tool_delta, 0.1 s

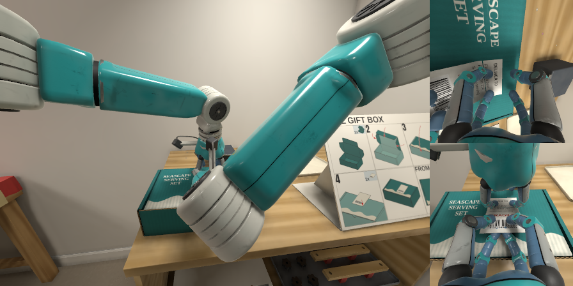R -12 227 303, -8 50 86, 72 62 -29, 17, tips 0 -23 123, 20 0 123, 0 8 124, -9 0 122. L -15 235 397, -3 95 32, -77 -22 60, 44, tips 0 29 123, 28 0 123, 0 -28 123, -29 0 123. Base. Camera 337, 0 35 94, 100 0 0

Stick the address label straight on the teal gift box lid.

R500501497500500500499t500500500i503500500m500499499r502500500 L501499505500500500505t500500500i506500502m500495501r499500500
